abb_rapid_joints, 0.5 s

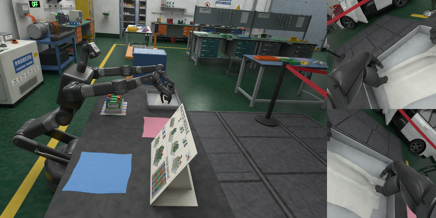R joints 122 14 -101 60 74 -70 64, 748 -84 847, 1 4 -100, 98 -22 0, 16, tips 15 25 124, 15 69 126, 6 43 74, -10 40 66, -22 39 59. L joints 110 12 -70 32 83 -64 8, 798 114 850, -6 -24 -97, -97 24 0, 16, tips 15 -25 125, 16 -69 126, 7 -43 74, -10 -40 66, -21 -39 59. Torso joints 102. Base. Camera 526 -1572 1513, 12 89 -44, 99 -10 8
T_ROB_R: MoveAbsJ [122.2,14.1,-100.9,60.3,74.1,-70.3,63.9], vmax, fine, tool0;
T_ROB_R: g_MoveTo 16.1;
T_ROB_R: Set_thumb [15.2,25.0,124.4];
T_ROB_R: Set_index [15.2,68.9,125.6];
T_ROB_R: Set_middle [6.3,43.4,74.1];
T_ROB_R: Set_ring [-9.7,40.4,66.3];
T_ROB_R: Set_little [-21.6,39.0,59.3];
T_ROB_L: MoveAbsJ [110.1,12.0,-70.3,31.7,83.0,-64.4,8.3], vmax, fine, tool0;
T_ROB_L: g_MoveTo 16.4;
T_ROB_L: Set_thumb [15.3,-24.7,124.7];
T_ROB_L: Set_index [15.6,-68.9,125.9];
T_ROB_L: Set_middle [6.5,-43.2,74.4];
T_ROB_L: Set_ring [-9.8,-40.1,66.4];
T_ROB_L: Set_little [-20.7,-39.0,59.4];
Set_torso [101.7];
Set_base [0.0,0.0,0.0];

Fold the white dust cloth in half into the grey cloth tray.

T_ROB_R: MoveAbsJ [121.7,16.6,-100.3,64.1,74.6,-69.3,61.5], vmax, fine, tool0;
T_ROB_R: g_MoveTo 5.1;
T_ROB_R: Set_thumb [14.8,29.0,123.8];
T_ROB_R: Set_index [15.3,63.7,125.0];
T_ROB_R: Set_middle [6.4,43.3,74.2];
T_ROB_R: Set_ring [-9.9,40.3,66.5];
T_ROB_R: Set_little [-21.1,39.0,59.2];
T_ROB_L: MoveAbsJ [109.2,12.4,-69.9,31.4,83.2,-64.0,6.8], vmax, fine, tool0;
T_ROB_L: g_MoveTo 5.0;
T_ROB_L: Set_thumb [14.9,-29.2,124.1];
T_ROB_L: Set_index [15.2,-62.5,125.2];
T_ROB_L: Set_middle [6.4,-43.2,74.7];
T_ROB_L: Set_ring [-10.0,-40.0,65.7];
T_ROB_L: Set_little [-21.2,-39.0,59.3];
Set_base [0.0,-0.1,0.0];
